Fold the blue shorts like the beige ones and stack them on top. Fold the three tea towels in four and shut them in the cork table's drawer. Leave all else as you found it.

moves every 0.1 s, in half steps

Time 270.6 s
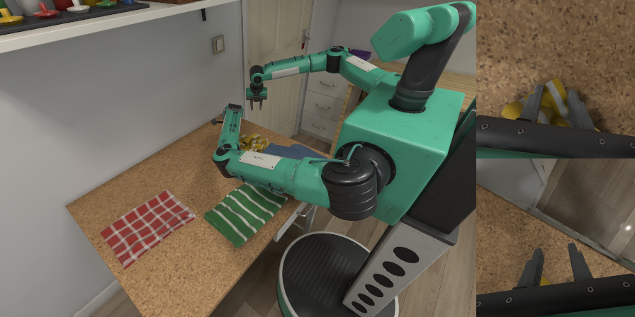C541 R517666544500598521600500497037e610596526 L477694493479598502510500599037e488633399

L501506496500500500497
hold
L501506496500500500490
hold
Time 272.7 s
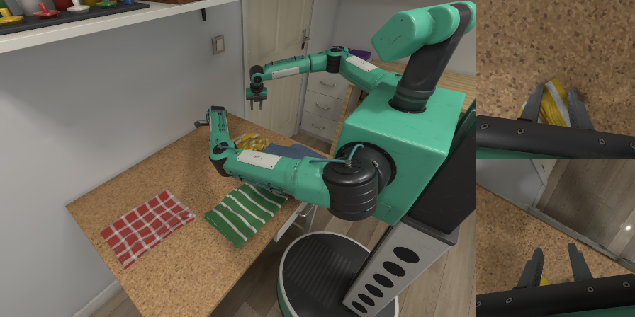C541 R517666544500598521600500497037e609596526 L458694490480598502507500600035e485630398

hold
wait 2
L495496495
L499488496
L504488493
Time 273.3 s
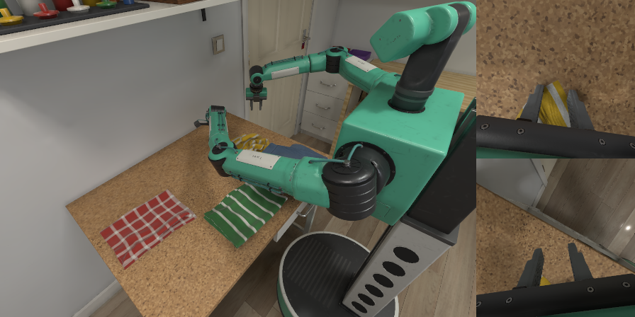C541 R517667544501598521600500497037e609596526 L458694490480598501506500600035e485630398

L507494489
L504502491
L503506497
L502508499
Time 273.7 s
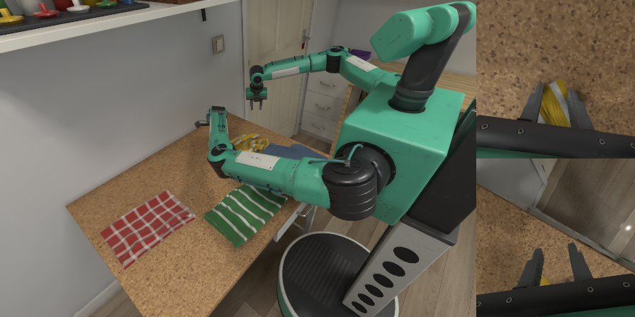C541 R517666544500598521600500497037e610596526 L458694489479598501506500600035e484630397

L501508498
hold
hold
L501506498500500500493
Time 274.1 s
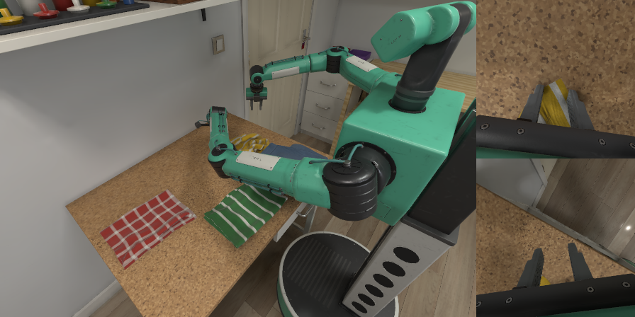C541 R517666544500598521600500497037e610596526 L458694489479598502506500600035e485631397

hold
hold
hold
L501506496500500500494
hold
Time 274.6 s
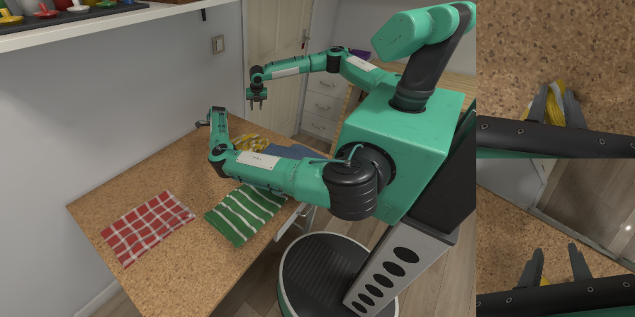C541 R517667544500598521600500497037e610596526 L458694489479598502507500600024e485631397

hold
hold
L501506496500500500493
hold
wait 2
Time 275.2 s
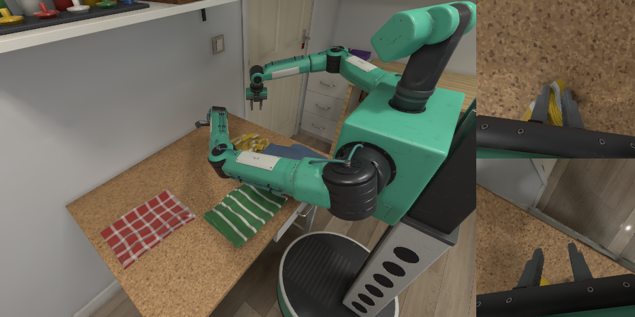C541 R517666544500598521600500497037e610596526 L459694489479598502507500600018e485631397

L501506496500500500494
hold
hold
hold
L499506496498500499494
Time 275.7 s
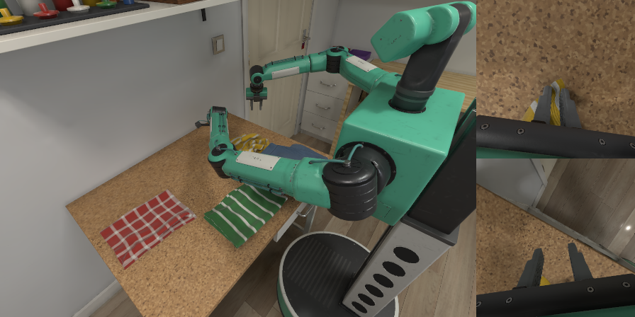C541 R517666544500598521600500497037e610596526 L459694489479598502507500600012e485631397

L499506496498500499494
L501506496500500500495
hold
hold
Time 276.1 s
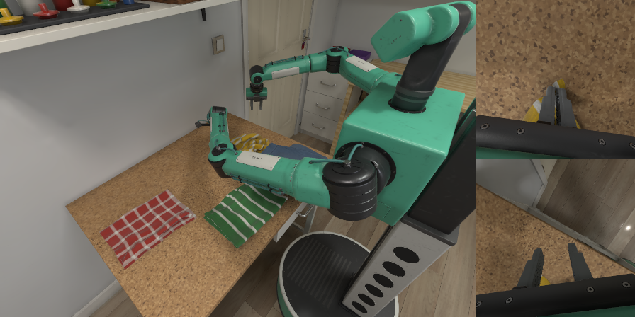C541 R517666544500598521600500497037e610596526 L459694489479598501507500600004e485631397

hold
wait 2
L499506496
hold
hold
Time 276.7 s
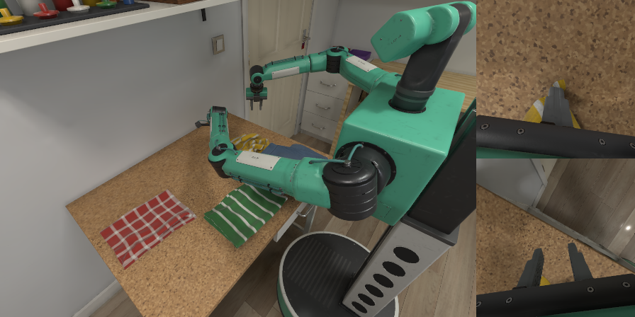C541 R517666544500598521600500497037e610596526 L459694489479598501507500600000e485631397

hold
L468506487
L440506478
L427506472
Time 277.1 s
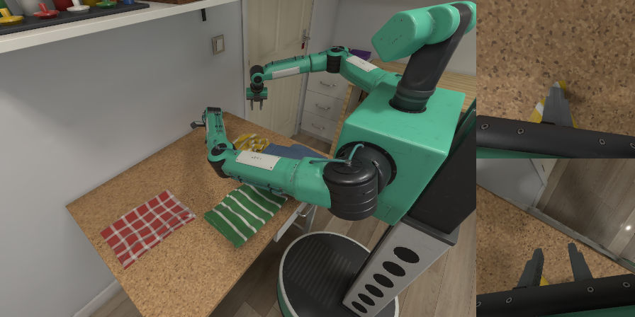C541 R518666544500598521600500497037e610596526 L451694487479598501507500600000e484630396

L433506472
L443506475500498500500
L450506477
L459506481
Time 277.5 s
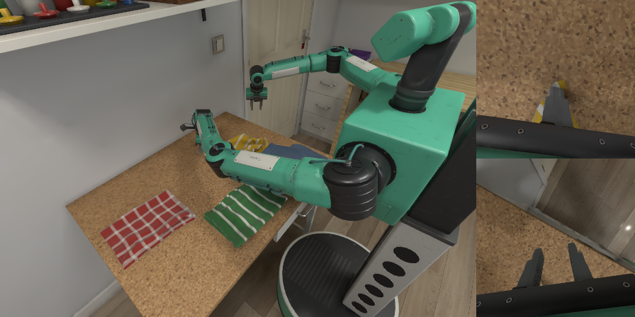C541 R517666544500598521600500497037e610596526 L441694484480598501506500600000e483629396

L467506483499500502500
L477506486
L483502487
L492482490
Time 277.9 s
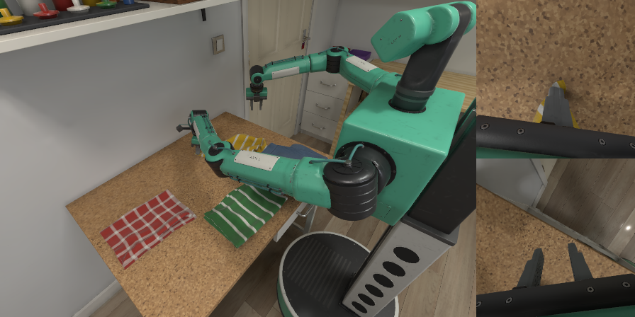C541 R517667544500598521600500497037e610596526 L437694482480598501507500600000e482628395

L500460492499500502519e489478495
L507454496
L509464496500500500531
L509478496
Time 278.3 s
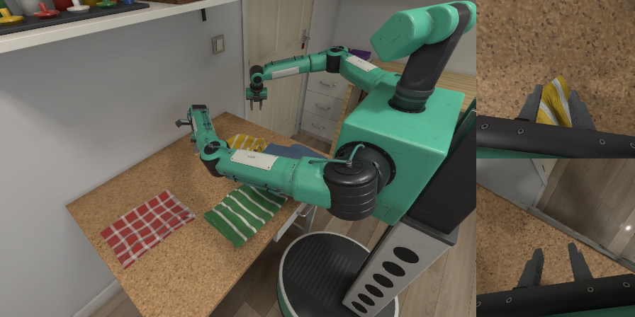C541 R517666544500598521600500497037e610596526 L438686482479598501507500600039e479625393

L507484498
hold
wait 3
L501498496
L502498494
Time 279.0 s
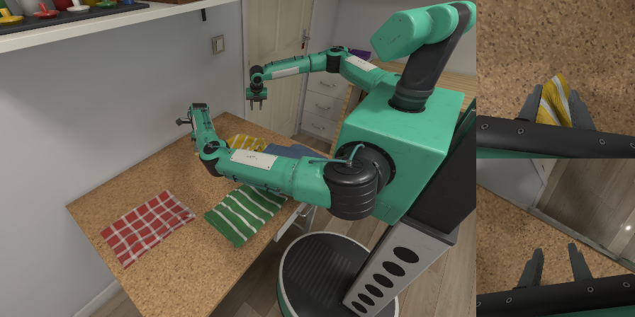C541 R517667544501598521600500497037e610596526 L439685482479598501507500600039e479624392

hold
hold
hold
R478510480
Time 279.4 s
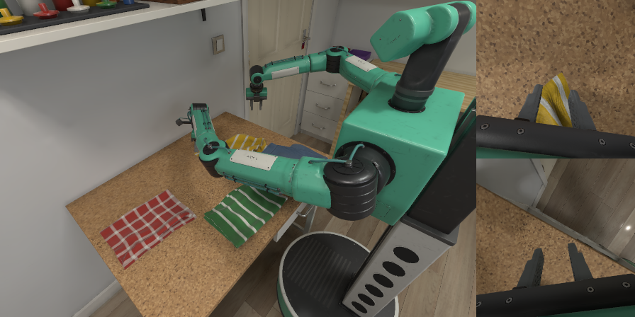C541 R517666544501598521600500497037e610596526 L439685481479598501507500600039e479624392

R456522462
R445528450
R444526452
R446526453
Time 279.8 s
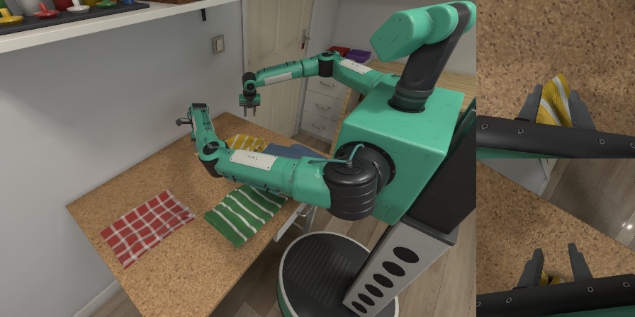C541 R507672535501598520600500497037e599600523 L439685481479598501507500600039e479624392

R448524455e438514469
R448526455
R449524458
R470516471
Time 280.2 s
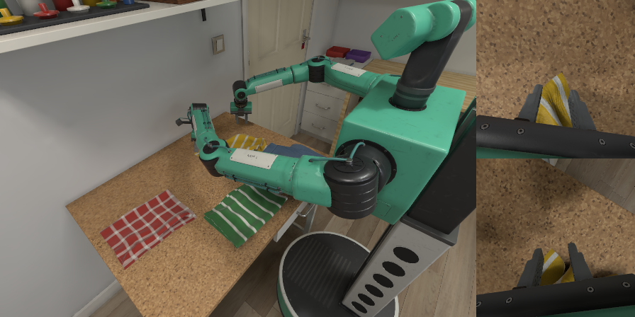C541 R495678526501598521600500497037e587603516 L439685481479598501507500600039e479624392

R490502489
hold
hold
R501512496500500500490
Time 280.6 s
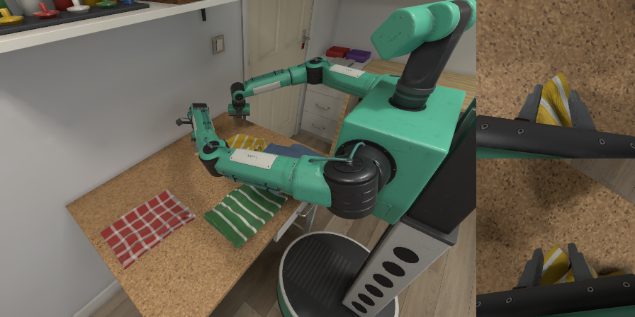C541 R494679525501598521600500497037e586604515 L439685481479598501507500600039e479624392

R498528491500500500479
R499534489
R500530492500500500492
R502526492
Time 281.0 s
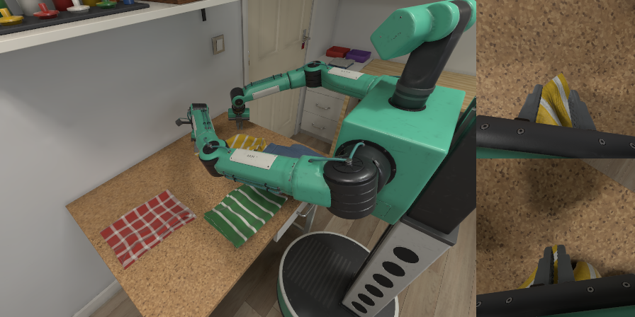C541 R493686523501598520600500497006e584608514 L439685481479598501507500600039e479624392

R502524494
R502522494
R502522494500500500494
R501520496
